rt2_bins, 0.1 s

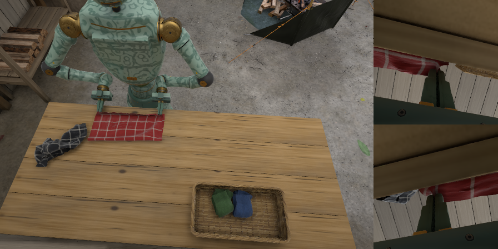R 341 -189 814, 97 1 -22, -1 100 0, 2. L 331 175 814, 97 1 -23, -1 100 1, 2. Base. Camera 988 364 1900, -48 -2 -88, -6 100 1

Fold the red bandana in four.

0 125 128 126 127 124 129 216 125 128 126 128 124 129 228 128 128 128
